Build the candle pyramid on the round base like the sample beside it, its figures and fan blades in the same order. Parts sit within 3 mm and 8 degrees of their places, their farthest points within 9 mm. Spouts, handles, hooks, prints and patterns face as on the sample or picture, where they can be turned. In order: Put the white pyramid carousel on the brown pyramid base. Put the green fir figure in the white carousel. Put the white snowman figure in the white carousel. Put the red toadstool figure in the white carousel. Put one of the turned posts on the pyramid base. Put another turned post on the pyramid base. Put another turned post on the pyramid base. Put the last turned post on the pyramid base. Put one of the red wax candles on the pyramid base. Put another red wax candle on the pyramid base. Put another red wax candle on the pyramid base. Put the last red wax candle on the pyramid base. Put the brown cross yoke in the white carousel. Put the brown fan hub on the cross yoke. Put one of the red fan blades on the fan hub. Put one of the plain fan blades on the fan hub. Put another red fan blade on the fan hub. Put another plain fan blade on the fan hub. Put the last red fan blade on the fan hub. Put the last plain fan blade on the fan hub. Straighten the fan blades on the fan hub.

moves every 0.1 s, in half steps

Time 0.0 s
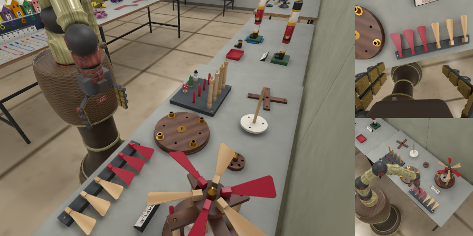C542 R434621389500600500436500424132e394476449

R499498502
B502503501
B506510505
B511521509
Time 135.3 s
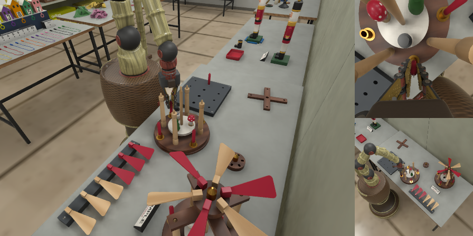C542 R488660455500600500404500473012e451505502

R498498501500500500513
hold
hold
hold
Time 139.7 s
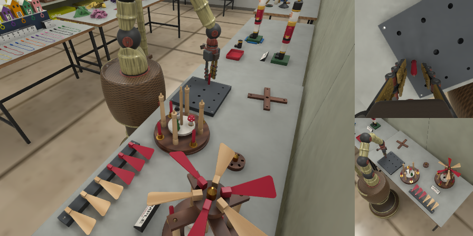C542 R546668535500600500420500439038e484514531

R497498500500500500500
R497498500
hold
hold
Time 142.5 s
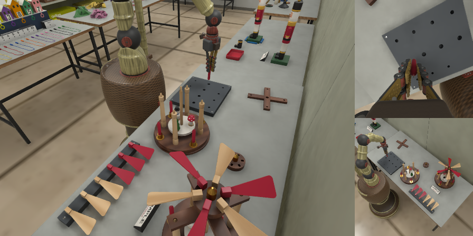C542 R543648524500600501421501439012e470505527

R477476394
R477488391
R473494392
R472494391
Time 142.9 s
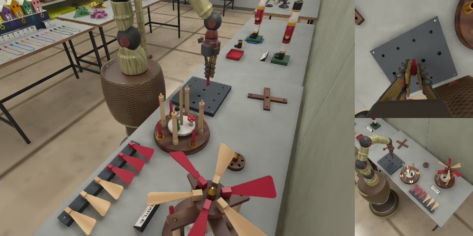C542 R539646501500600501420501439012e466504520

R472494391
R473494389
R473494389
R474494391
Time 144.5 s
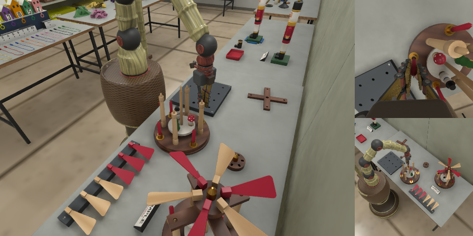C542 R526650442500600501420500440012e468510494

R499500498
R500500500
hold
R498498501
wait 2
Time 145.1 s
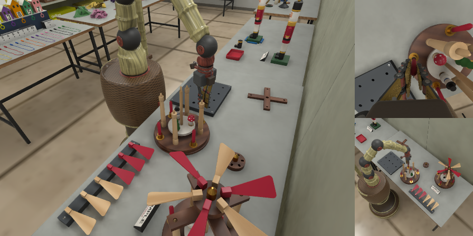C542 R526650442500600501420500440012e469510494

R497508502
R495520504499500498500
R495522504
R497516502
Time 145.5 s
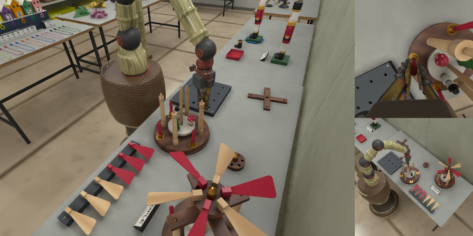C542 R526654442500600500420500440012e470511493

R498514501
R498518501
R497520502
R497522502
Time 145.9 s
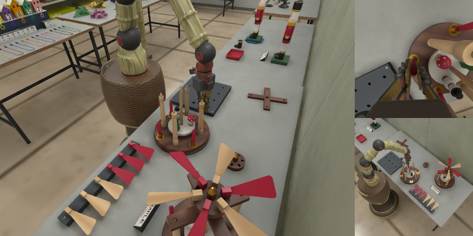C542 R526657442501600500420501440012e471513492

R495524504
R494524505501500502500
R494516505
hold
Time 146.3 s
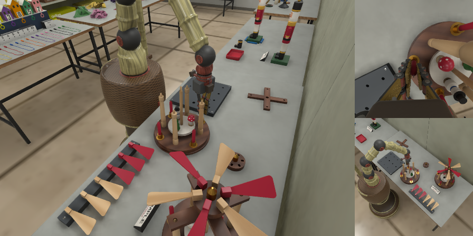C542 R526660442501600500420501440012e473514490

hold
R495506504
R497498502503500500513
R498498501
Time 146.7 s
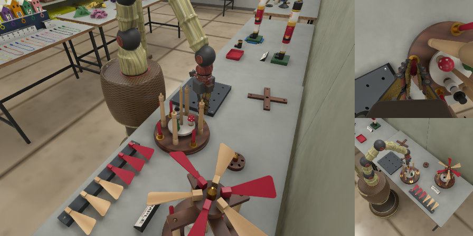C542 R526660442501600500420501440012e472514490

R498498501500500500500
hold
R497496502
hold
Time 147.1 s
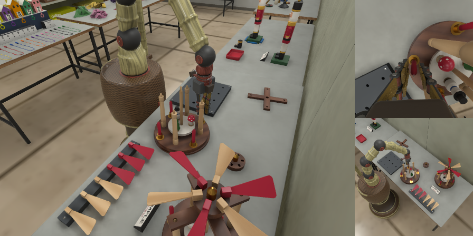C542 R526660442501600500420501440026e472514490

R497492500
R500478500
R500456500
R498424501
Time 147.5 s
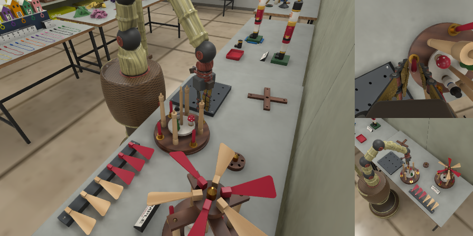C542 R526654442501600500420501440025e470512492

R502404506
R529410518500502500500
R558438533501504502540
R581476544501504502540
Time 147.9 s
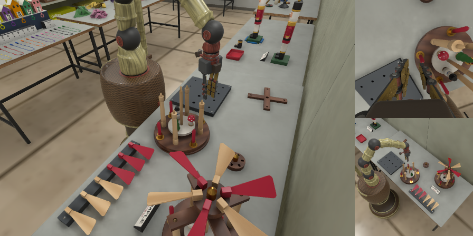C542 R532639446501600500419501441025e467506499

R592508551501504502540
R594522554500504500540
R591524553502506499540
R591522553500506497540
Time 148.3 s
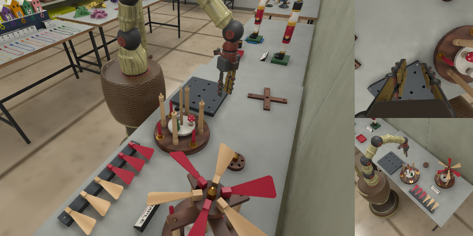C542 R555643458499600500417500445042e479511500

R591522553500504497540
R591522553500504497540
R593524552502504499540
R595522551502504499500
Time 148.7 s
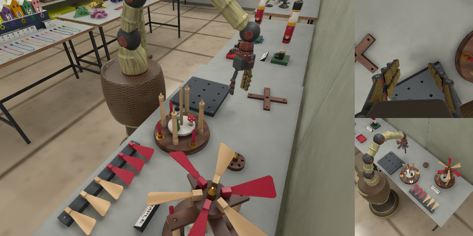C542 R576648470499600500415499447078e493519502

R592524551500504497500
R592522551500504497500
R590522552500504497500
R590522552500504497500
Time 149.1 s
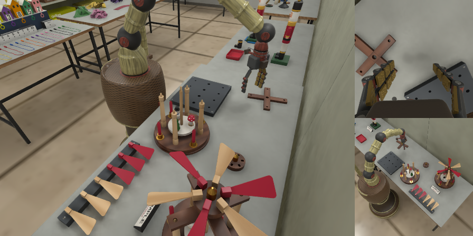C542 R596654481499600500413499450095e507529505

R592522551502504496500
R593522549502504496500
R592522551500504497500
R592524551500504497500
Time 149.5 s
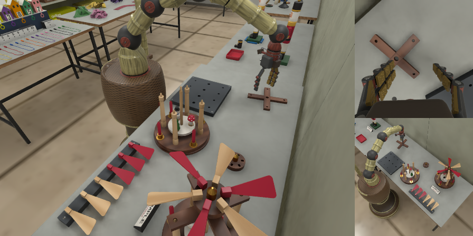C542 R617659492499600500412499453095e521542510

R588530549500504497500
R566542537502504499500
R544550524
R519532511
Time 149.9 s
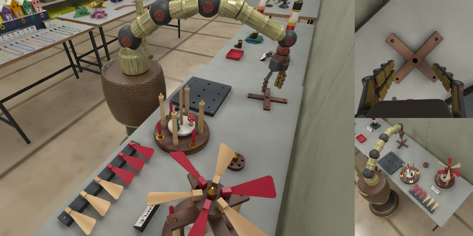C542 R630669499498600500411499455095e532560513

hold
R496492498
hold
hold
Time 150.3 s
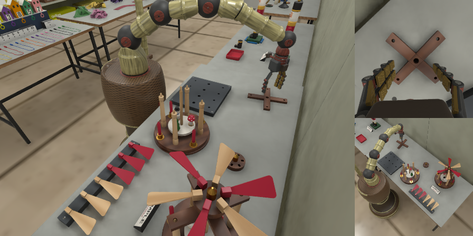C542 R630669500500600501411500455095e532560513

hold
R496528498499502498500
R496556498
R494570499
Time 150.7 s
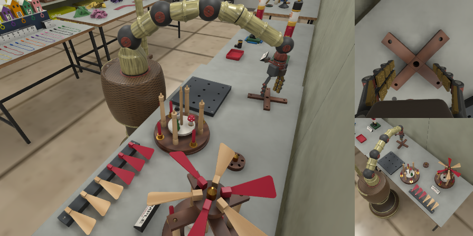C542 R630678499500600500410500456095e534564513

R499558498
R496532498
R494508499
hold
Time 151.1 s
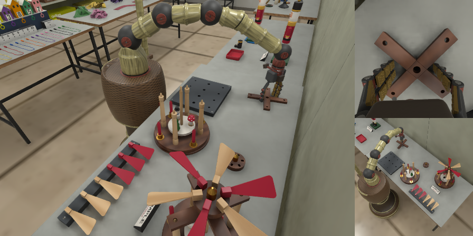C542 R630684499500600500410500456095e535569513

R496494501500500500460
R497496500500500500460
R499498498500500500460
hold
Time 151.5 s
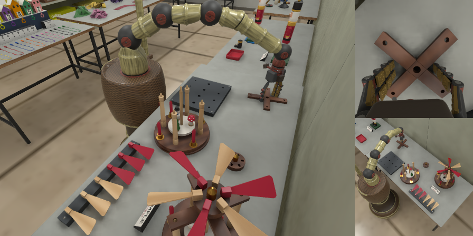C542 R630684499500600500410500456094e535569513

hold
R496494501500500500460
R496496501500500500460
R497498500500500500490
